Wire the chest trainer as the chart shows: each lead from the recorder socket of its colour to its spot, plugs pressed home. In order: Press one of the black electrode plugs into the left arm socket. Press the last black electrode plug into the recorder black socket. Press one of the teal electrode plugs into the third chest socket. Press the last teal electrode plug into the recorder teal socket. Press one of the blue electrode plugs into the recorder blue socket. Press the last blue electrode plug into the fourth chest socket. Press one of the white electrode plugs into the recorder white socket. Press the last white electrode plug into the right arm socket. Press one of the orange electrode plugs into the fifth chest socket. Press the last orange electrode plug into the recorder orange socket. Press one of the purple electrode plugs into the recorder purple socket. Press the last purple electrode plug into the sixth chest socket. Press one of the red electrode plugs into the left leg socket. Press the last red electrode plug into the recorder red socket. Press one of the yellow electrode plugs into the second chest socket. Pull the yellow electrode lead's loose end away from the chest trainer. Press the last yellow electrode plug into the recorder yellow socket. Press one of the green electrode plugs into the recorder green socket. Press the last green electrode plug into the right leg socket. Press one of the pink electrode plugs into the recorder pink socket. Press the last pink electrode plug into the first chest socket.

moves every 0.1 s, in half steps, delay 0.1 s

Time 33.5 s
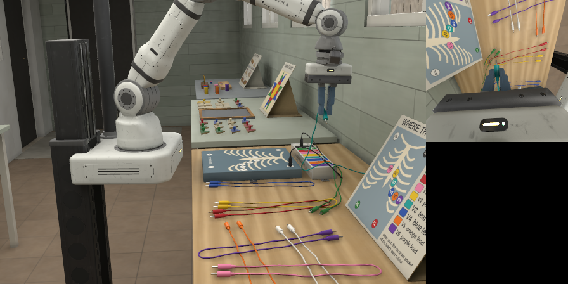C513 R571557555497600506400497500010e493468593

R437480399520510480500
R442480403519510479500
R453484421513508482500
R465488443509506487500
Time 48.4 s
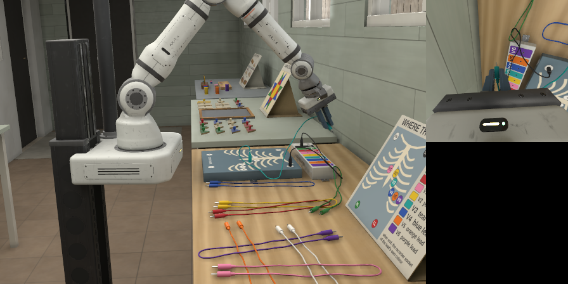C513 R596584650539589525411543488010e502470627

R472494553553538528500
R473496551551536529500
R475500550551536529500
R477528544548532527500
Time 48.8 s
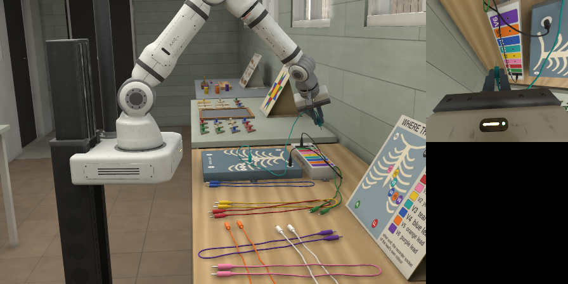C513 R591583661532583546406522525010e503471626

R481560537543528524500
R489586525528518517500
R497592513515510508500
R499582504
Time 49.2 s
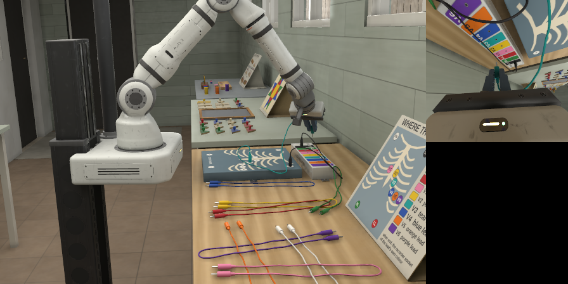C513 R588596667529573561410499544010e513480626

R499564499
R499536499499500499500
hold
hold
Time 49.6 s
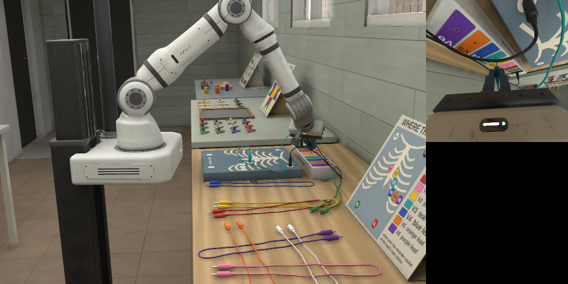C513 R588607668530573562411499545010e518486627

R500498500
hold
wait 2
R501506501
R503514503
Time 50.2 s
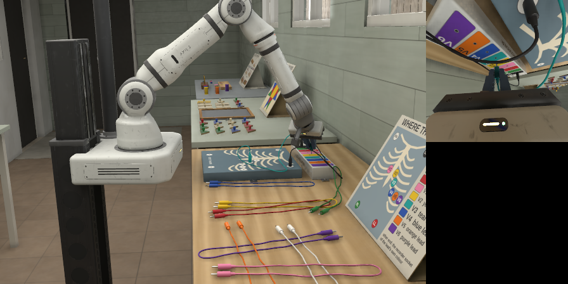C513 R588607668530573561411499545010e518486627

R501518501
R500516500
R500516500
R500516500
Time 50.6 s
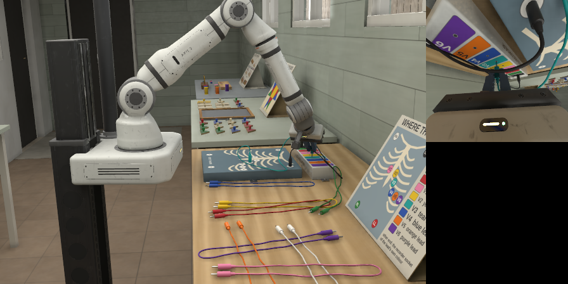C513 R588610668530573562411499545010e520488627

R500512500
hold
hold
hold
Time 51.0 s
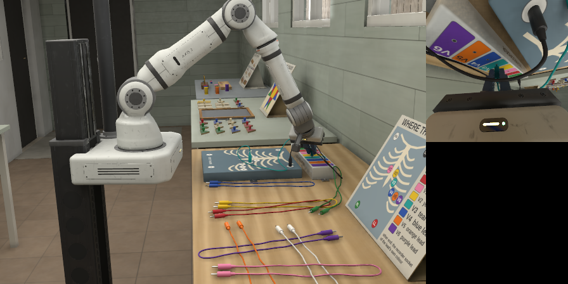C513 R588612668530573562411499545010e521489627

R500510500
R500516500
R500518500
R500520500
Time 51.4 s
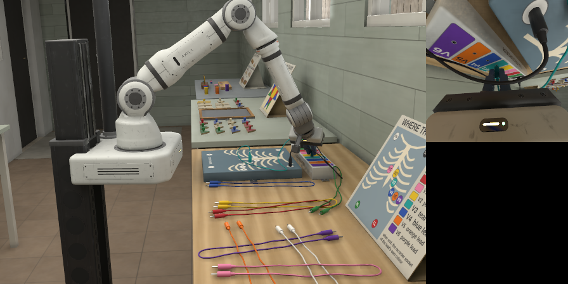C513 R588613668531572562411500545010e521490627

hold
hold
hold
R500504500
R500500500496500502510
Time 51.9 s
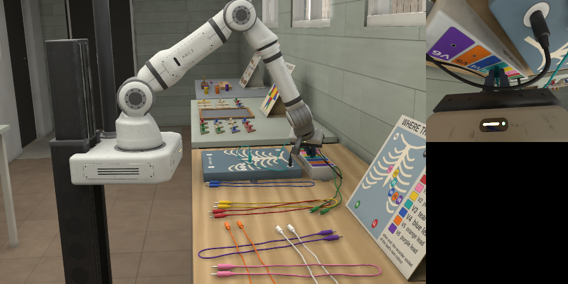C513 R588614668531572562411499545010e522491627

R500498500
hold
R499498499500500500500
hold
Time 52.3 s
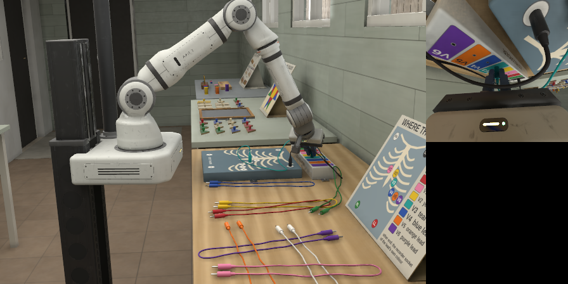C513 R588614668530573561411500545010e521490627

hold
hold
R500500500
R500496497
R492480482
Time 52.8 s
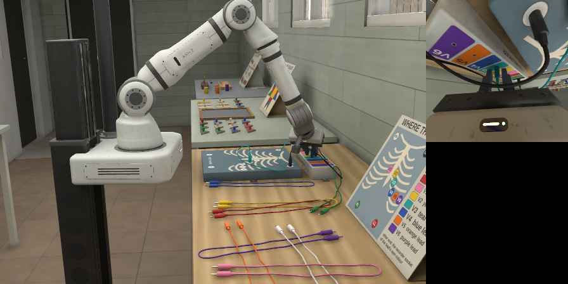C513 R588613668530573561411500545020e521490627

R482458466500500500504
R476434452
R473416449501500499500
R469400459504504501500
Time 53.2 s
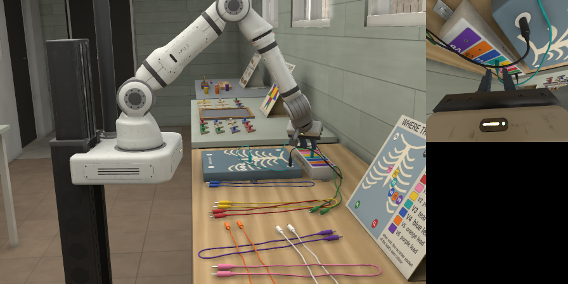C513 R584601659531573561411500545024e513480622

R461398471508510509500
R447426472512516529500
R431466466514520547500
R424496462512524559500
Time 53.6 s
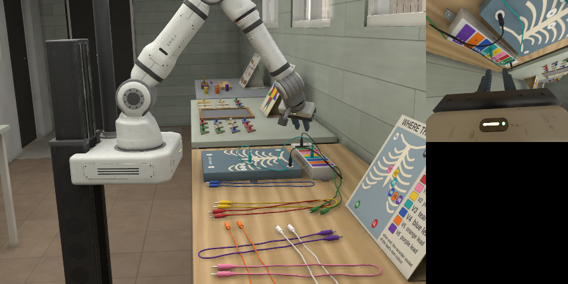C513 R573586653524573564417481553024e501469617

R421508462510524565500
R420512461504524568500
R420514458498524568500
R421512459491524567500
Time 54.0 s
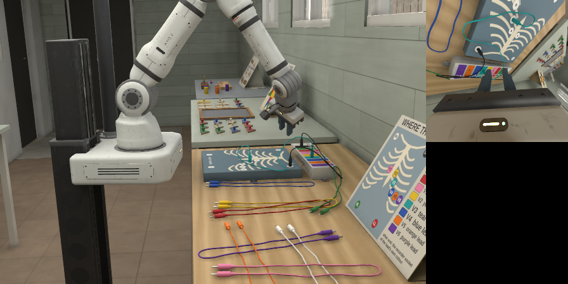C513 R557588644501577564445447564024e499468613

R421512459487524566500
R422512458481522566500
R424512459476522567500
R427512459470520564500
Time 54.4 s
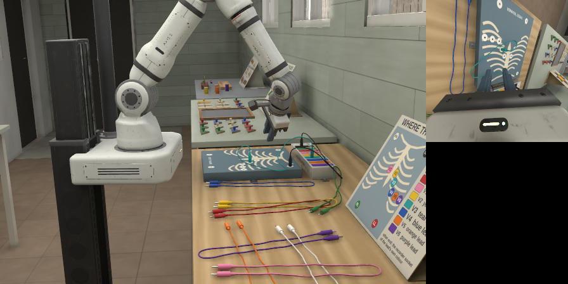C513 R541590636475579557484439578024e499468611

R427514459466518563500
R428520458463516560500
R428528460457514558500
R430542462454512555500
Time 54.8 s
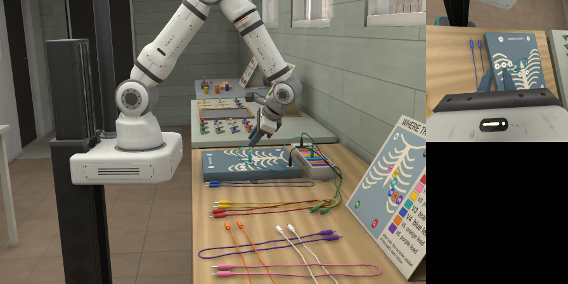C513 R527594628449575541516461591024e504472611

R430558465454508552500
R440578471460504545500
R453588480469502534500
R470582489481500521500
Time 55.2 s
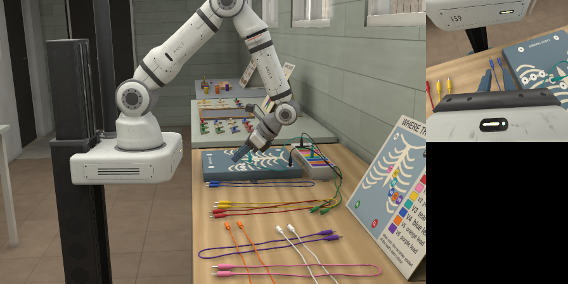C513 R514608622428565524527495596024e517485612

R483564495492500512500
R493536499
hold
R500500500
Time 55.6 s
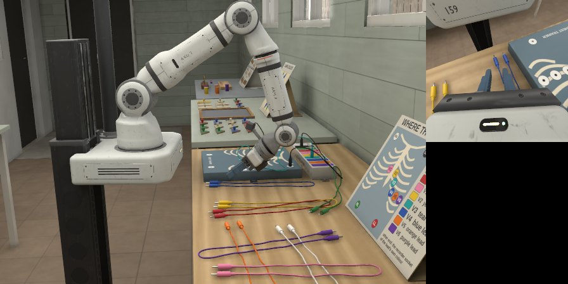C513 R512617621424561522527500596024e523493611

hold
R496500502
R482508505500498500500
R462516509
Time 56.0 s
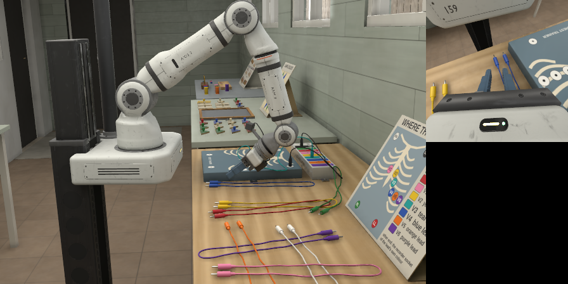C513 R510618621424562521527499596024e523493612

R447522512500496500500
R441526512500496500500
R453532511499496499500
R469534508
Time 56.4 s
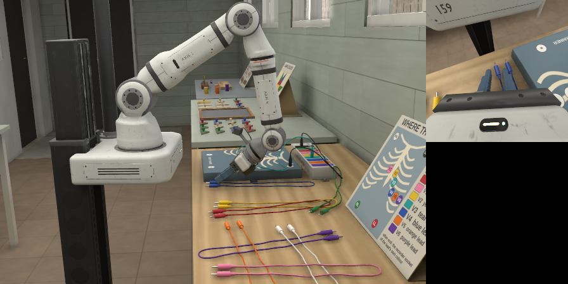C513 R500623624424562519524500597024e525495614

R487528502
R497518500
R500508500
R500508500500500500476
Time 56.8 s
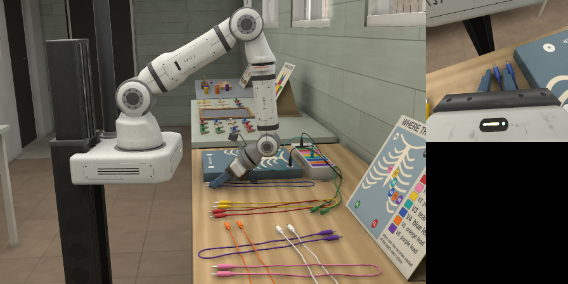C513 R498626624423561519524500597024e527497614

hold
hold
hold
hold
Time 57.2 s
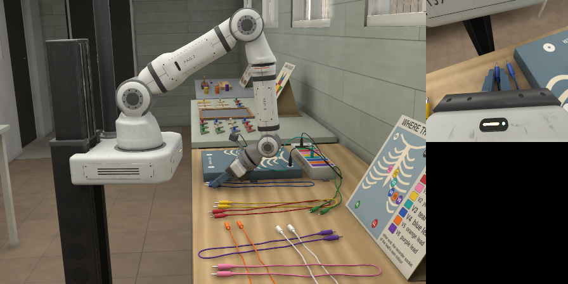C513 R498626624423561519524500597011e527498614

hold
hold
hold
R499480501
R499448501500500500500
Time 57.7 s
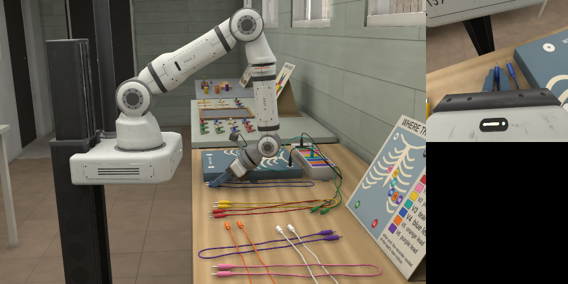C513 R498625624423561519524500597011e526497614

R497408500
R498386496501502501500
R503378484501508496500
R509380468504514490500
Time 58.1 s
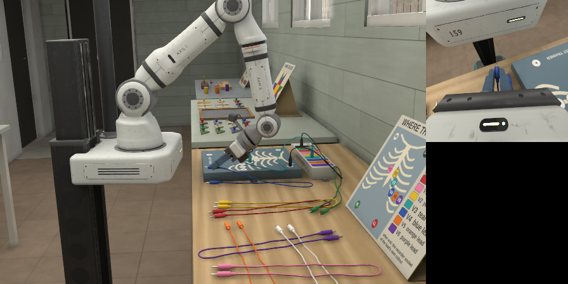C513 R499604623425562521526499597011e512479614

R518394444506524481500
R527410425507530474500
R533426409504534469500
R535434400499532465500
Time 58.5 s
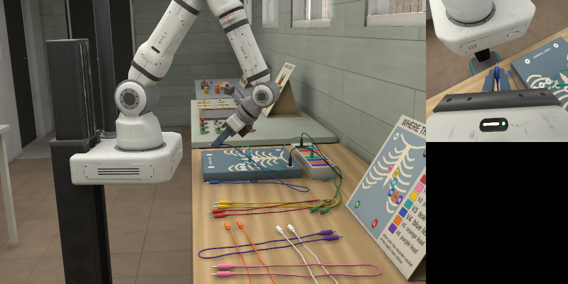C513 R504585609442573537544489589011e489463604

R536440396496530462500
R538440394493526462500
R539440393492522464500
R539438390491518465500
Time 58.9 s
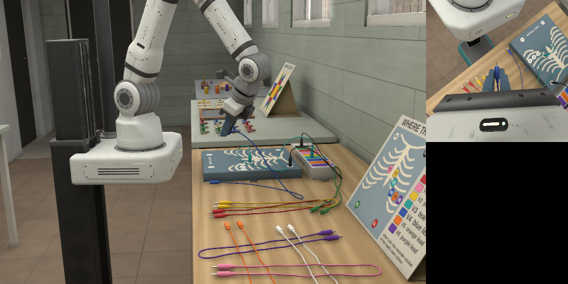C513 R511572587472586543556479580011e472456599

R537438389487514467500
R537438389484512467500
R537438389483510468500
R536438387484508470500
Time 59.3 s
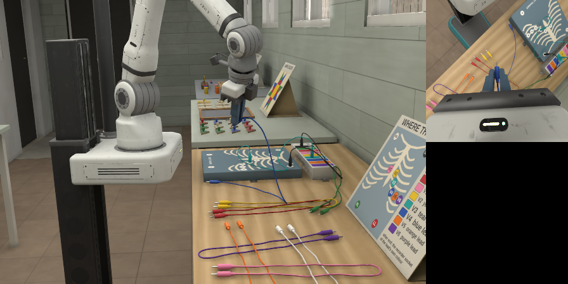C513 R518559564496593535557473577011e463454598

R536436387483504471500
R534436389480502474500
R534436389479500476500
R539436390480496474500
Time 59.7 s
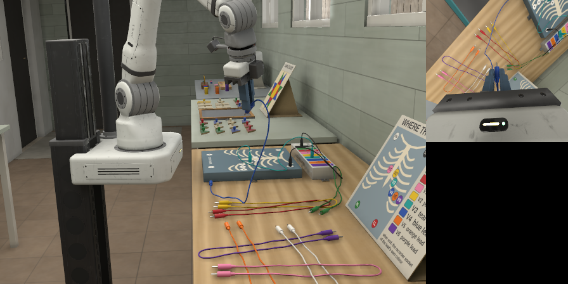C513 R525546541515596523554473580011e461454595

R552436399480486471500
R565440421478474470500
R574466483481458473500
R575496548489446477500
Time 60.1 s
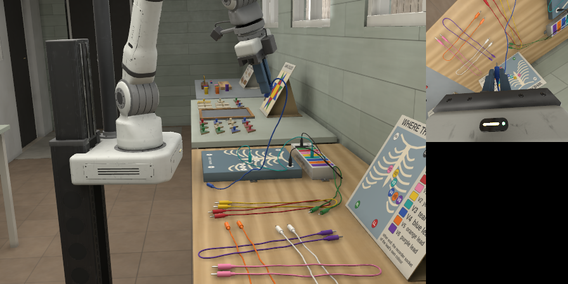C513 R537535526530594515533475591011e464456590

R565522595498442485500
R552534613502446491500
R545542618504450493500
R543544621505452494500
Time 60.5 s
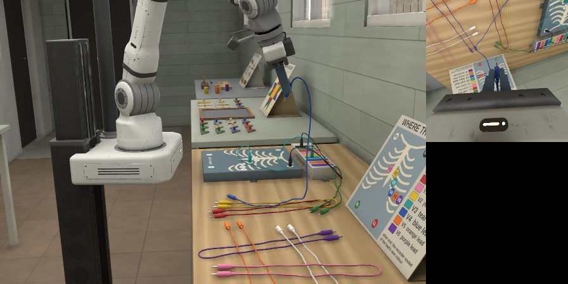C513 R549541547531592526494474596011e467456594

R540542621505452494500
R538542620507452493500
R538542620507452493500
R540542618507452493500
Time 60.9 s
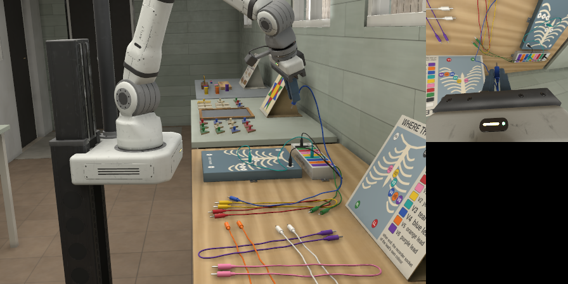C513 R558550572524589539461472588011e474457597

R540542618505452491500
R540542618506452490500
R540542618506454490500
R541542617505454488500
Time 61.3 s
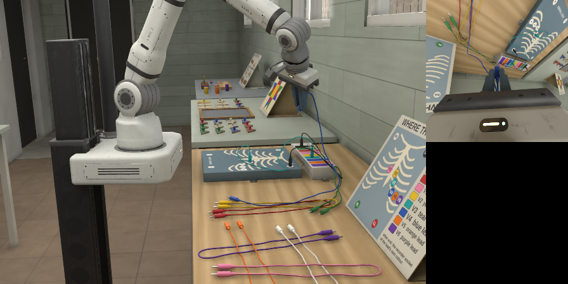C513 R566559596514586548432473568011e483460601

R540542615506454487500
R540540615506454484500
R540540615506456484500
R541540617506456484500
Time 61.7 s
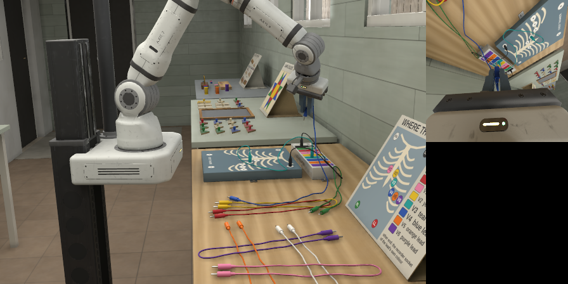C513 R574567620506583555412479542011e495466606

R541542617507458483500
R541544614506458481500
R539548610507460480500
R537554603506464481500
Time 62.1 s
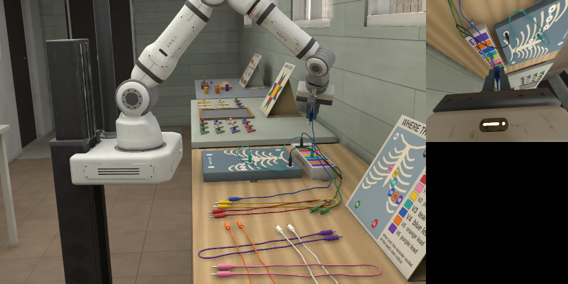C513 R583576643499581559401490512011e507474615

R534570586506472484500
R527582566506478487500
R518594543505486491500
R510594525502492494500
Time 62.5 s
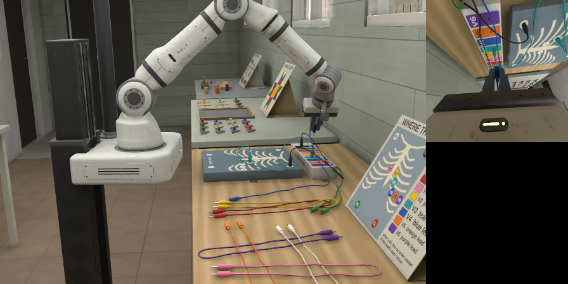C513 R588593658496579562400499495011e518486621

R505584510
R501566501500500497500
R500538500
hold
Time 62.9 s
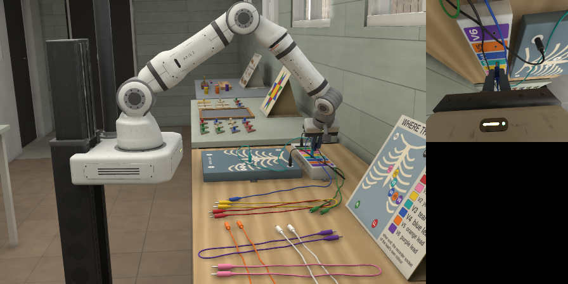C513 R589607659496578562400500494011e524494621

hold
hold
R499506499
R496514499
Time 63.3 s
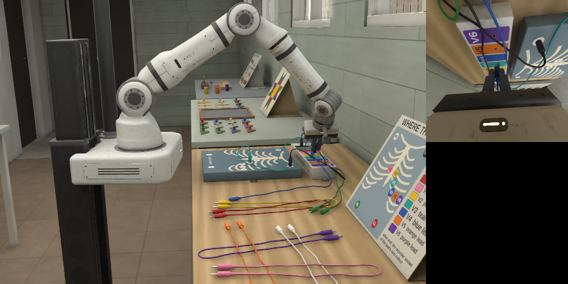C513 R589607659496578562400500494011e524494622

R496518499
R497518500
R500516500
R500516500
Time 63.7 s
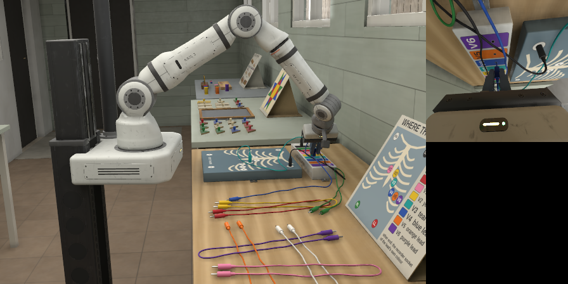C513 R588611659497578562400500494011e526496621

hold
R499508499
hold
hold
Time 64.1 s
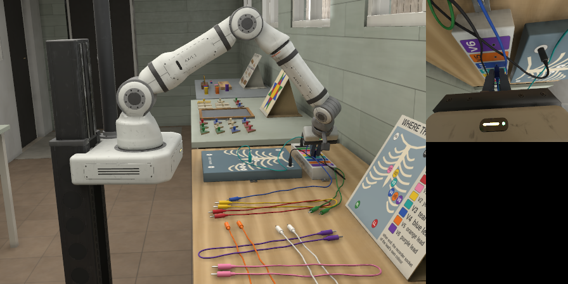C513 R588612659497578562400501494011e526497621

R499508499
R499514499
R499518499
R499520499
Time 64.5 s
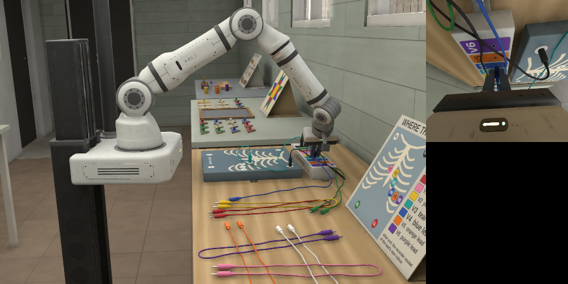C513 R588613659497578563400501494011e527498621

hold
hold
hold
R499504499
R499500499497500500510
